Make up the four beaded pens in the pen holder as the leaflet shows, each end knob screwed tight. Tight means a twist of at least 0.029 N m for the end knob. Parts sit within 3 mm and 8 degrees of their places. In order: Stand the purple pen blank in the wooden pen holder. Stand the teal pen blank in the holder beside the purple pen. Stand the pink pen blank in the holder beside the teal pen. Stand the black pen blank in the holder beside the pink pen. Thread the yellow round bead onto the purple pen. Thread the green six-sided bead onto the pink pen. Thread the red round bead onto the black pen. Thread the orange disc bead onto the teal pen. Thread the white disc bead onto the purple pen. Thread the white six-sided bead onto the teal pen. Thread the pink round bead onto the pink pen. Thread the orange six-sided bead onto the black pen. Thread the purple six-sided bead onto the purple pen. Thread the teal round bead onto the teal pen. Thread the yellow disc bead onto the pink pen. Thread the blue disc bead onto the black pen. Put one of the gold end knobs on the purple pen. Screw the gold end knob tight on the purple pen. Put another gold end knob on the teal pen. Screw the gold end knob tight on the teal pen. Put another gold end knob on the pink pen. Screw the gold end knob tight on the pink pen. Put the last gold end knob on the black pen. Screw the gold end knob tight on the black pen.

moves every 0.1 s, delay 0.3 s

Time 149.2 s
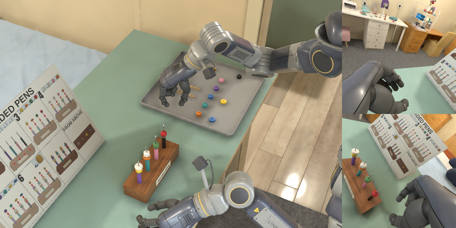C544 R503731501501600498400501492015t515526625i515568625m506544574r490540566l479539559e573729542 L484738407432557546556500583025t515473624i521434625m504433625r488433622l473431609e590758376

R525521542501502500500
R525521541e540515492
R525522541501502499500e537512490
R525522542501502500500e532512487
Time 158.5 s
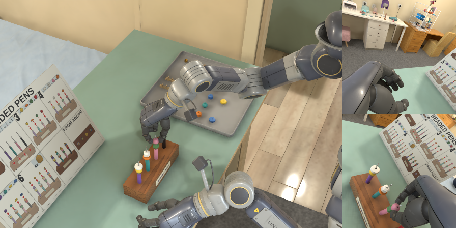C544 R488745475500600500401500488005t515533625i515561626m506544568r490541560l478540554e562735524 L485738407432557546556500583025t515473624i521434625m504433625r488433622l473431609e590758376

Rt501498500i500502500
Rt501497500i500503500
Rt500496500i499504500
Rt499494499i499506499m500500502r500500502l500500502
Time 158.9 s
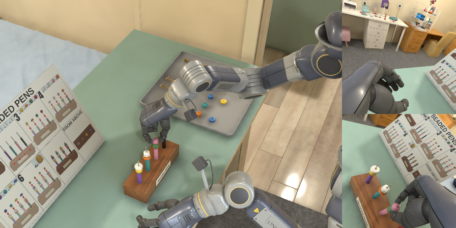C544 R488745475500600500401500488006t515531625i515562626m506544568r490541560l478540554e562735524 L484738407432557546556500583025t515473624i521434625m504433625r488433622l473431609e590758376

Rt500496499i500504499m500500505r500498503l500499504
Rt500498499r500498503
Rm500499504r500499503l501499503
R501499500m500500502
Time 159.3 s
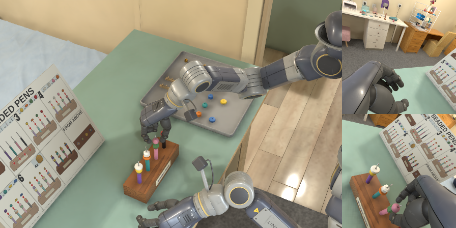C544 R488745475500600500401500488014t515527625i515566626m506544568r490541561l478540555e562735524 L484738407432557546556500583025t515473624i521434625m504433625r488433622l473431609e590758376

R501490500t500501500i500499500m500500502r500500502
R502479501r500500502l500500501
R506469509e489483508
R512466518e494484513
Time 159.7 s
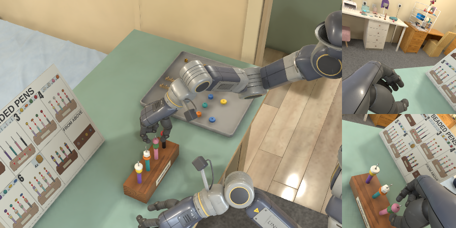C544 R488745475500600500401500488015t515526624i515568625m506543573r490540564l479539559e562735524 L484738407432557546556500583025t515473624i521434625m504433625r488433622l473431609e590758376

R520477531499501500500e508496517
R527493541500502500500e523508520
R529502546500502500500e532513519
R529507546500502500500e535515516
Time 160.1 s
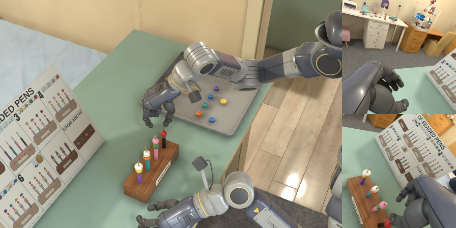C544 R491731480500600500401500488014t515527624i515567625m506543574r490540566l479539560e559730527 L484738407432557546556500583025t515473624i521434625m504433625r488433622l473431609e590758376

R528514544500502500500
R527521540500502499500
R524529536500502499500
R522536533
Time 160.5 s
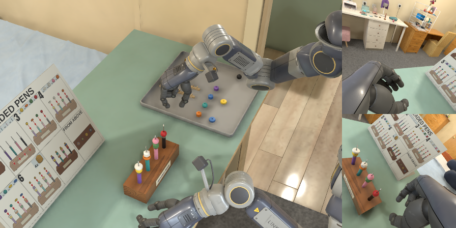C544 R504733500499600500400499492014t515527624i515567625m506543574r490540566l479539560e573735535 L485738407432557546556500583025t515473624i521434625m504433625r488433622l473431609e590758376

R521539531501502500500
R520540531
R519540530500502500500
R518538528500502500500
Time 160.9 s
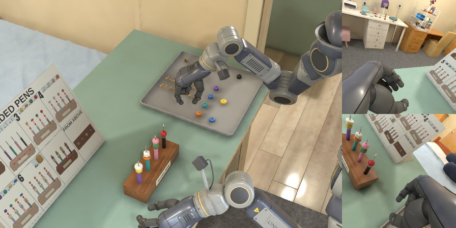C544 R513744514500600499400499494014t515527624i515567625m506543574r490540566l479539560e592747531 L485738407432557546556500583025t515473624i521434625m504433625r488433622l473431609e590758376

R515531522
R511521515501501500500
R506511507
hold
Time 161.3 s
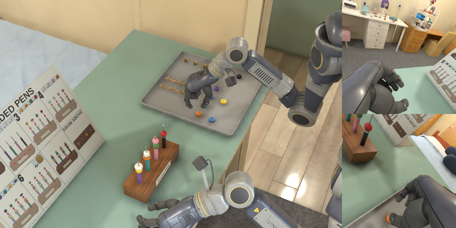C544 R522762528499600499400499497014t515527624i515567625m506543574r490540566l479539560e607756516 L485738407432557546556500583025t515473624i521434625m504433625r488433622l473431609e590758376

hold
hold
R500508500500499499500e502498503
R499515500501498499500e503499500
R499516501e502501495
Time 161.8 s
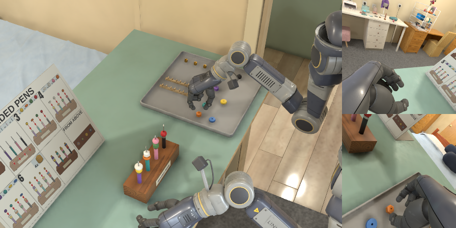C544 R524766531499600500400499498014t515527624i515567625m506543574r490540566l479539560e610757510 L484738407432557546556500583025t515473624i521434625m504433625r488433622l473431609e590758376

R500514500
R501509499500500500500
hold
hold
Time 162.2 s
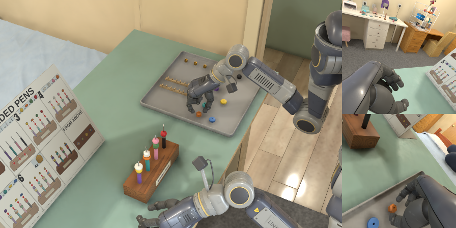C544 R523770531500600500400500496014t515527624i515567625m506543574r490540566l479539560e611757509 L484738407432557546556500583025t515473624i521434625m504433625r488433622l473431609e590758376

Rt500503500i500496500
Rt500504500
Ri500495500
Rt500504500i500495500
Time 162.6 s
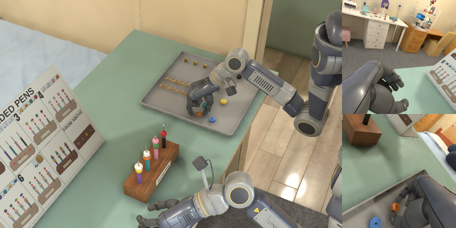C544 R523773531500600500400500496014t515527624i515567625m506543574r490540566l479539560e611758507 L484738407432557546556500583025t515473624i521434625m504433625r488433622l473431609e590758376

Rt499503500i500495500
Rt499503500i500495500
Rt500501499i500498499
Rt501504498i501495498m500500498r500501498l500500498
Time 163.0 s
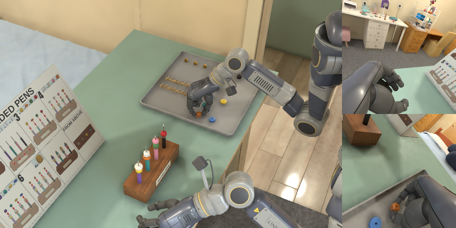C544 R523773531500600500400500496007t516531624i516562626m506544574r490540566l479539560e611758507 L484738407432557546556500583025t515473624i521434625m504433625r488433622l473431609e590758376

R501499500m500500497r500500497
R501491500t501506499i501495499l501500497
R500481498m500500497r500500497
R496473492m500500497l501501498
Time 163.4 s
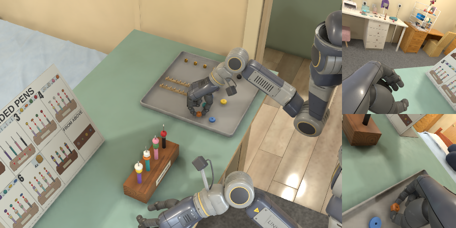C544 R523773531500600500400500496006t515531624i516560625m506544574r490540565l479539559e611758507 L484738407432557546556500583025t515473624i521434625m504433625r488433622l473431609e590758376

R492468486500499500500m500500497l500501498
R487464478m500500497r500501498
R484463473500498500500
R483462471
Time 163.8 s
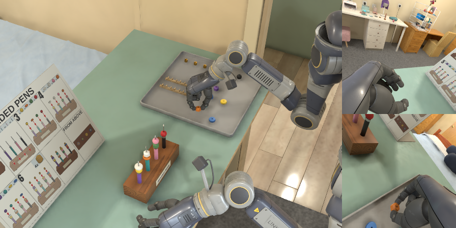C544 R522764529500600500400500496005t515532624i516560626m507544570r490540562l479540556e609756513 L485738407432557546556500583025t515473624i521434625m504433625r488433622l473431609e590758376

R483462470499498500500e461475533
R483464470499498500500
R482466469500498500500
R479472465500498500500
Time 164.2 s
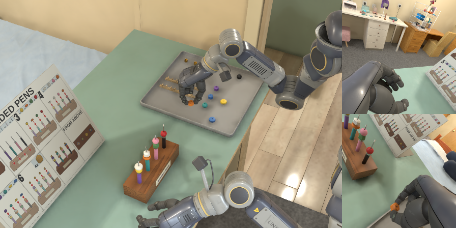C544 R514747518501600501400501493005t515532624i516560626m507544567r491541560l479540555e598749528 L484738407432557546556500583025t515473624i521434625m504433625r488433622l473431609e590758376

R477479461500498500500
R476489459500498501500
R477497460499498501500e469485490
R482501468
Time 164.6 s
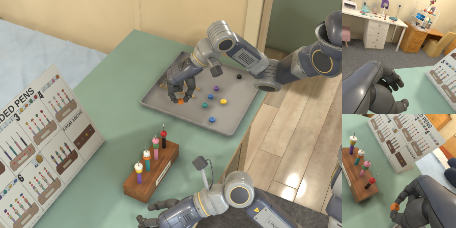C544 R506734506501600501400501491005t515532624i516560626m507544567r491541560l479540555e579738536 L484738407432557546556500583025t515473624i521434625m504433625r488433622l473431609e590758376

R488501478500499501500
R495501489
R499501497
hold
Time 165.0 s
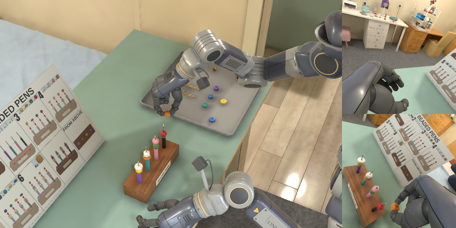C544 R496731488501600500401501488005t515532624i516560626m507544567r491541560l479540555e565731533 L484738407432557546556500583025t515473624i521434625m504433625r488433622l473431609e590758376

hold
R500508500500500501500
R499515499500500502500
R500515499
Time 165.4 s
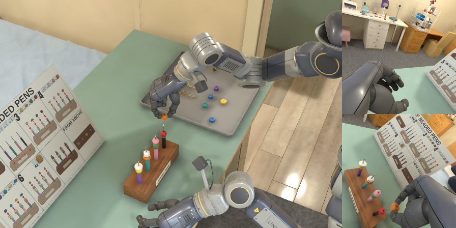C544 R494731486500600500401500487005t515532624i516560626m507544567r491541560l479540555e563731531 L485738407432557546556500583025t515473624i521434625m504433625r488433622l473431609e590758376

R501512500
R501512500
R501515500
R501517500
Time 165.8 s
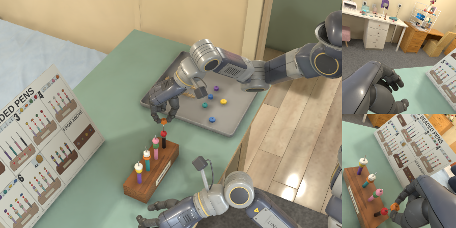C544 R494737486499600500401499487005t515532624i516560626m507544567r491541560l479540555e566734531 L484738407432557546556500583025t515473624i521434625m504433625r488433622l473431609e590758376

R501517499
R501511499
hold
hold
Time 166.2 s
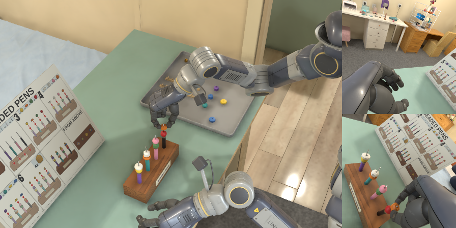C544 R494742486499600500401499487005t515532624i516560626m507544567r491541560l479540555e570738529 L484738407432557546556500583025t515473624i521434625m504433625r488433622l473431609e590758376

hold
Rt501503499i500497499
Rt499500500i500499500
Rt500498500i500502500
Rt500497500i500503500
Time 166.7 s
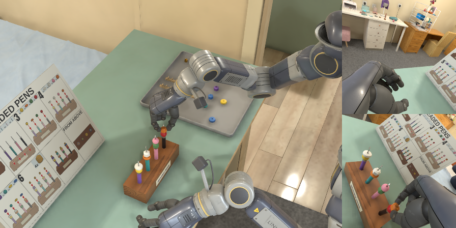C544 R494745486499600500401499487005t515532624i516560626m507544567r491541560l479540555e571739529 L484738407432557546556500583025t515473624i521434625m504433625r488433622l473431609e590758376

Rt500496500i499504500
Rt500496500i499506500m500500502r500500502l500500501
Rt500498500l500499502
Rt500499500r499501503l500499503
